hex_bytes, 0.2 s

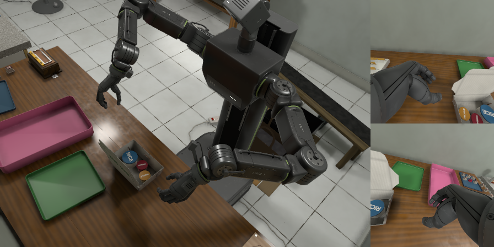R -204 829 775, 19 94 -27, -96 12 -26, 35, tips 13 16 105, 18 63 105, 3 63 105, -10 63 102, -23 67 91. L 9 803 437, -53 73 43, 48 -16 86, 32, tips 12 -17 105, 18 -62 106, 3 -62 105, -10 -62 102, -23 -64 92. Base. Camera 994, 7 76 64, 100 -9 0

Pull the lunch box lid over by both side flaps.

9B99448388AA98873B9798008008008007EC8008008008008008008008008008008F376D99A7F87FA7FE996800800800800800800800800800800800800800800800800800800
